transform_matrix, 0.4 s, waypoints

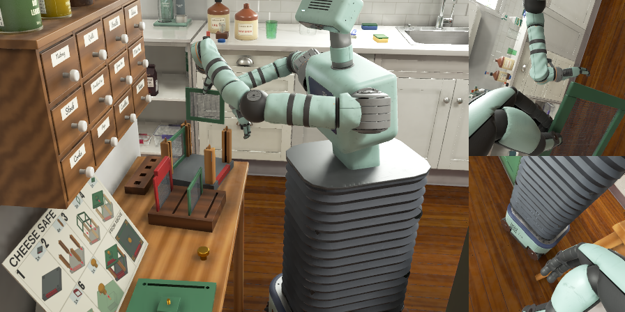R 215 -550 741, -11 -32 -94, -12 94 -31, 43, tips 13 12 105, 18 67 105, 4 67 106. L 426 -290 1033, 26 -24 -94, 58 81 -5, 1, tips 13 -33 104, 16 -46 106, 4 -45 105. Base. Camera 712 1263 1583, -22 -86 -45, -97 24 0
right matrix: -0.987 -0.118 -0.112 0.215 -0.077 0.944 -0.321 -0.550 0.144 -0.308 -0.940 0.741; gripper: 0.043; thumb: 0.013 0.012 0.105; index: 0.018 0.067 0.105; middle: 0.004 0.067 0.106
left matrix: -0.773 0.579 0.261 0.426 0.529 0.814 -0.238 -0.290 -0.351 -0.046 -0.935 1.033; gripper: 0.001; thumb: 0.013 -0.033 0.104; index: 0.016 -0.046 0.106; middle: 0.004 -0.045 0.105
base: 0.000 0.000 0.000

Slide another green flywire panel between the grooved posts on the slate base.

right thumb: 0.013 0.011 0.105
left matrix: -0.766 0.594 0.245 0.427 0.547 0.803 -0.237 -0.291 -0.338 -0.047 -0.940 1.028; gripper: 0.000; thumb: 0.015 -0.050 0.097; index: 0.017 -0.033 0.101; middle: 0.004 -0.039 0.102
